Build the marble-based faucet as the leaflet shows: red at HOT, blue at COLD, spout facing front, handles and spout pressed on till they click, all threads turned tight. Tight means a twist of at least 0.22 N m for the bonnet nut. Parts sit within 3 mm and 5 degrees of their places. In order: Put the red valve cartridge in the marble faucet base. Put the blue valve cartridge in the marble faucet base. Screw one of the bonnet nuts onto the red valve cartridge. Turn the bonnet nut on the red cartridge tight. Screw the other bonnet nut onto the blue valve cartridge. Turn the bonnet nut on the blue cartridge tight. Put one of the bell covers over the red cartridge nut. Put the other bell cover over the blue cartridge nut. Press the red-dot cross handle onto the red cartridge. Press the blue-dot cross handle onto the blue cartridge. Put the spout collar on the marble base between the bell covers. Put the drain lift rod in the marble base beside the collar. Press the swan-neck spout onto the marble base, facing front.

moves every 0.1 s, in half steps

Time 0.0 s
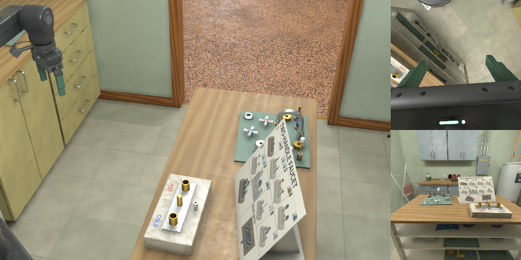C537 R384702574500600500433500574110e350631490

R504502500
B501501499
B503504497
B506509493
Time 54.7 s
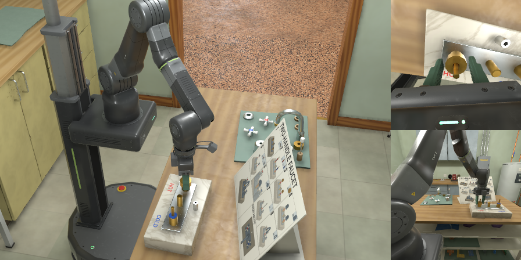C537 R489772536500600500517500401047e462650598

R497498503500390500500
R499498502500392500500
R499498502500392500500
R499498502500390500500
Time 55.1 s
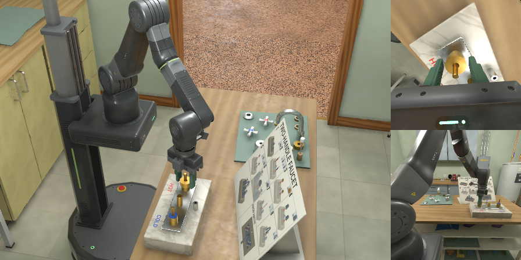C537 R489772536500600500578500438047e462650598

R499498502500390500500
R500498503500392500500
R499498504500392500500
R497498503498390499500
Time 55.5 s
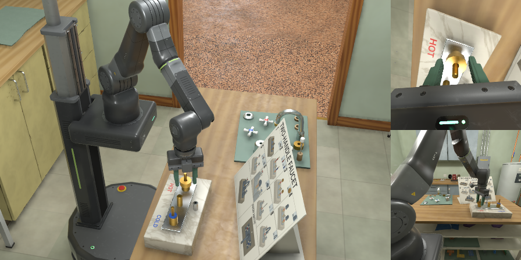C537 R489772536500600500596500527047e462650598

R499498502498390499500
R499498502499392502500
R499500502499392502500
R499500502500390500500
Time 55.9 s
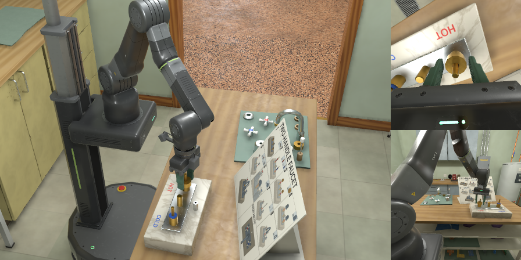C537 R489772536500600500553500585047e462650598

R497498503500390500500
R499498504500392500500
R500498503500400500460
R499498502500438500460
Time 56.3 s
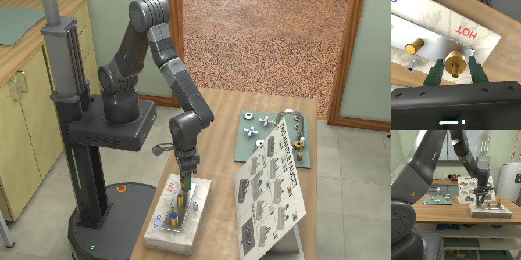C537 R489772536500600500465500594047e462650598

R499498502500478500460
hold
R497498503500500500463
hold
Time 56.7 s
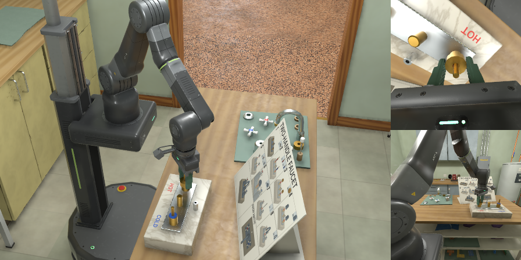C537 R489772536500600500456500590037e462650598

R497498503498508499500
R497498503500546500500
R499498502500586500500
R499498502500604500500
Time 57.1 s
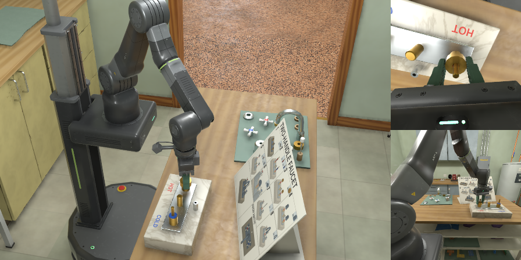C537 R489772536500600500499500600037e462650598

R499498502500606500500
R499498502500606500500
R499498502500606500500
R499498502500606500500
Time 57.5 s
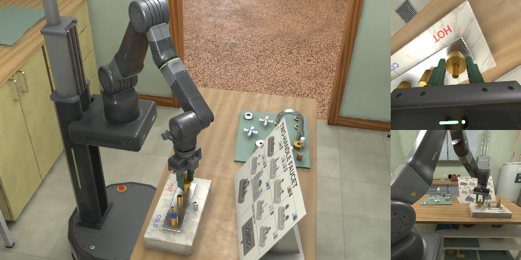C537 R489772536500600500565500576037e462650598

R499498502500606500500
R499498502500606500500
R497498503500606500500
R497498503500606500500
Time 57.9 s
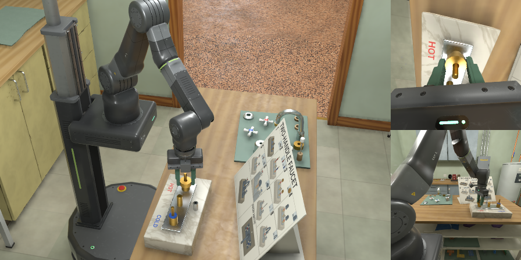C537 R489772536500600500600500495037e462650598

R497498503500606500500
R497498503500606500500
R497498503500606500500
R497498503500606500500
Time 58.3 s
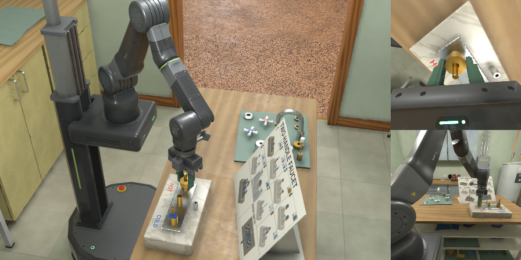C537 R489772536500600500565500424037e462650598

R497498503500606500500
R497498503500606500500
R497498503500606500500
R497498503500606500500
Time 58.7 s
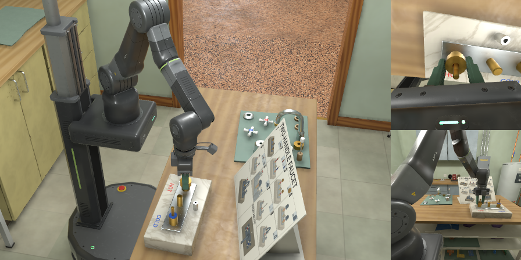C537 R489772536500600500490500401037e462650598

R497498503500602500500
R497498503500578500500
R497498503500550500500
R497498503500528500500
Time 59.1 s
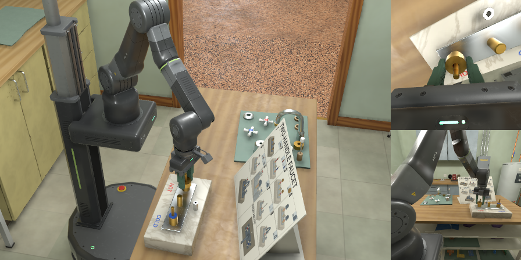C537 R489772536500600500444500417037e462650598

hold
hold
R499498502500504500510
R499498502500504500509
hold
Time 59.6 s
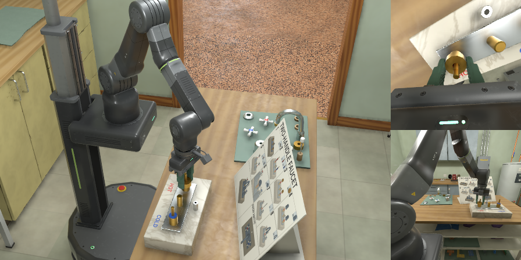C537 R489772536500600500442500419041e462650598

hold
R500496503
R500484503
R500468503
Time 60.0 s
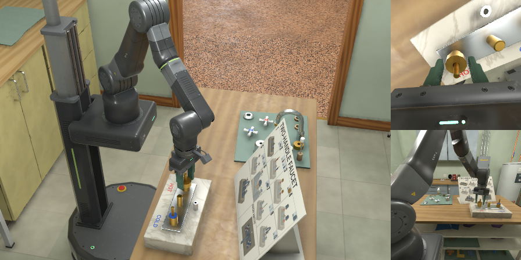C537 R489771536500600500441500419046e462650598

R502446504
R507430511500496500503
R528420526500470500500
R549420544502442501500
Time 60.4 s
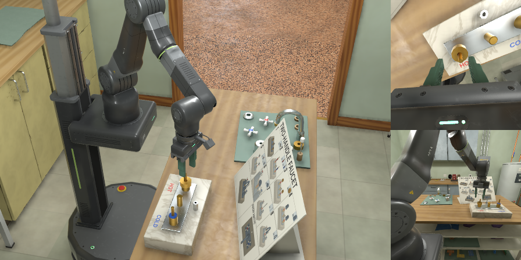C537 R492757538500600500449500414047e458644606

R566446556500422503500
R572478561500410503500
R570498557502406504500
R564506551499406504500
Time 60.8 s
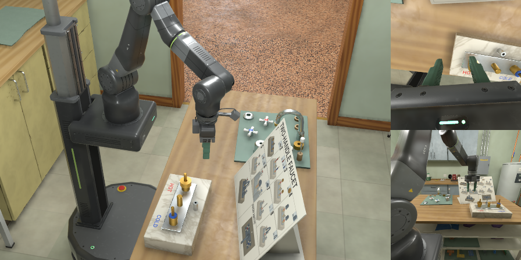C537 R506750549498600499503500400049e462642614

R560508550499406504500
R558506549499406504500
R556506545499406502500
R552508544497406500500
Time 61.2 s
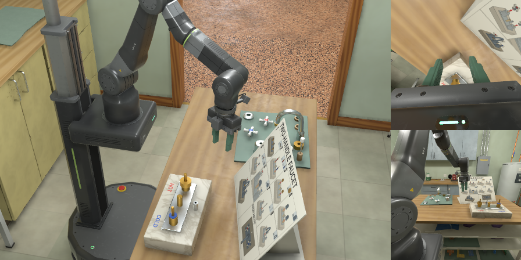C537 R520752559495600496569500427049e468644619

R550506543497406500500
R552506541497406500500
R552506541497408500500
R552506541496408499500
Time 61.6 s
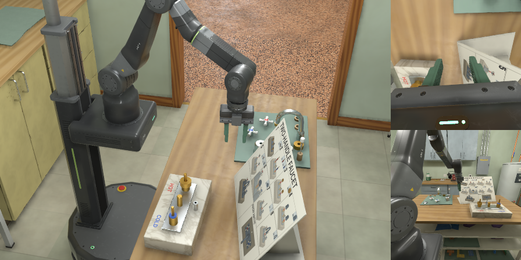C537 R533754570500600491600500500049e473644624

R552506541496406499500
R552506541496406499500
R552506541497406497500
R552506541498406496500
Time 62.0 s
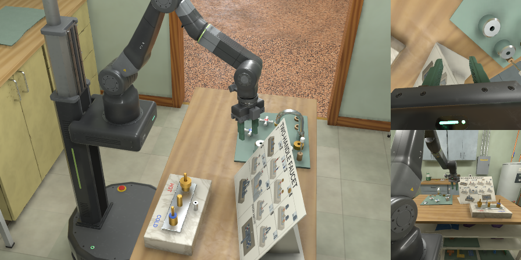C537 R545755578508599491575500566049e477646627

R553508542498406496500
R553508542498406496500
R553510542500406497500
R556510542500406497500
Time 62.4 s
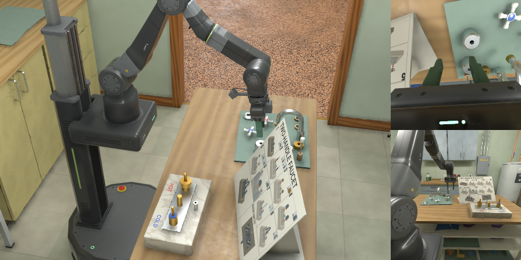C537 R557757588514599498512500599049e482649629

R558514543501404496500
R559516545501404496500
R562518542501406496500
R566522540503406497500
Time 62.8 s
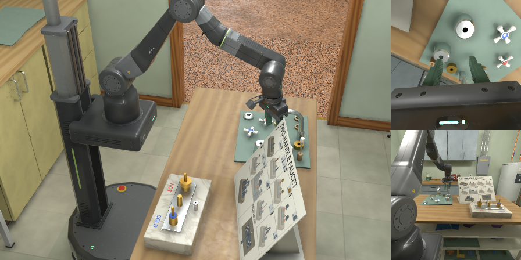C537 R571761597514599510443500582049e492656629

R571530537503406497500
R575538532504408495500
R580548526504414498500
R577558521504428498500
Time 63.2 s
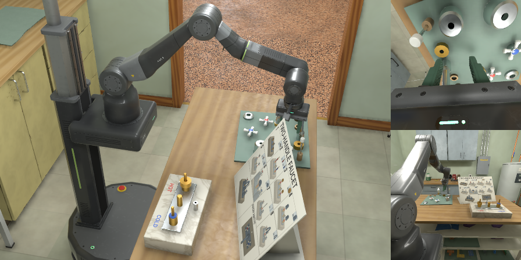C537 R586768603506598519406500533049e508674628

R552560513501458498500
R525548505
R506524502
R500506500
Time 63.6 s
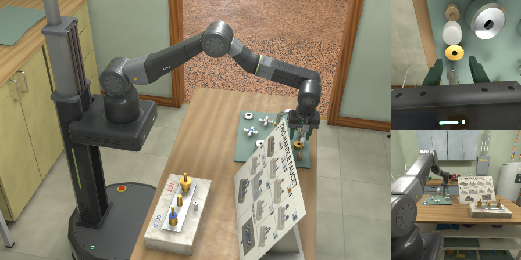C537 R596780606501598520400500507049e516687628

hold
hold
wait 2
R497498497
hold
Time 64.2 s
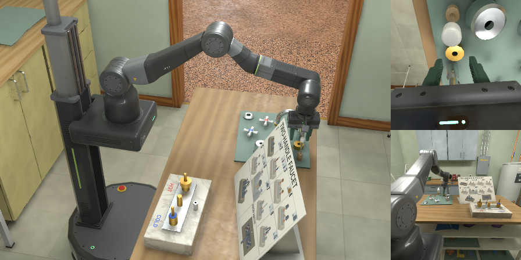C537 R596781605502598520400500508049e516687628

hold
hold
R499518502500502500500
R500536500500504500500
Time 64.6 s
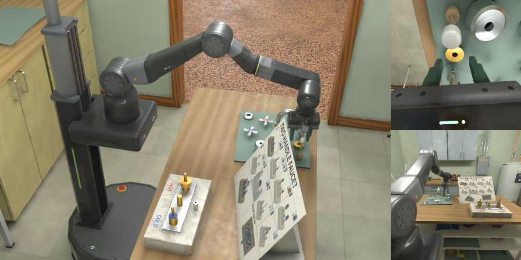C537 R596782605502598520400500508049e516688628

R500540500
R500530500501502498500
R499518502
hold
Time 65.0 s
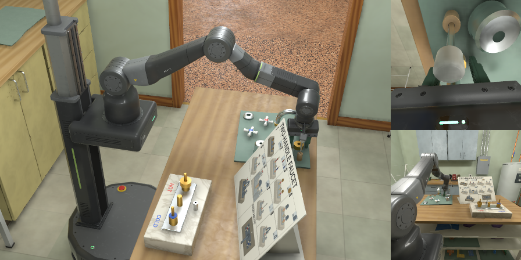C537 R596789605502598521401500510049e518691627

hold
R497498500500500500460
R497498500500500500460
R499498502500500500460
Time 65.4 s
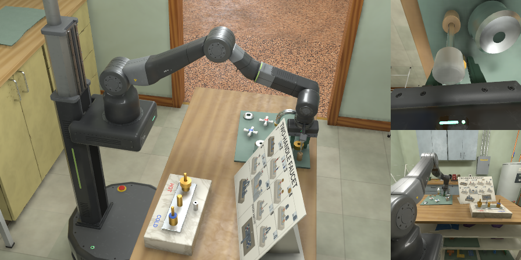C537 R596789605502598521401500510037e518691627

R499498502500500500460
hold
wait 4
R497484500
R497466500498500499500
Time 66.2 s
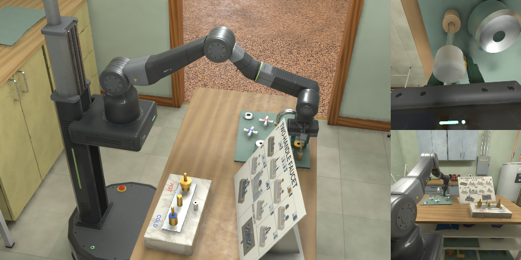C537 R596788605502598521401500510037e518691627

R492444501
R479430503
R451418503500506500500
R418420504502512501500
